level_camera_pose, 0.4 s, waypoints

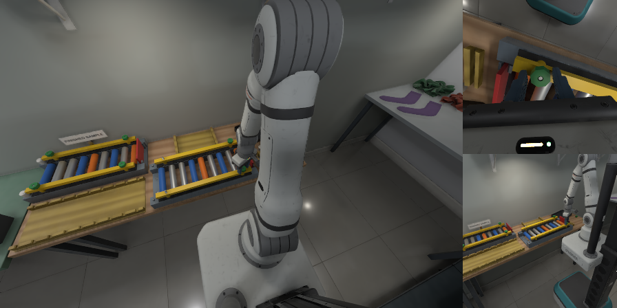R 57 642 407, 0 100 0, -73 0 -68, 40. Base. Camera 740, 0 79 61, 100 0 0
R514660352500600500427500432040 B500500500

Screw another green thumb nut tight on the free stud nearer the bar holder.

R514658352500600500427500432040
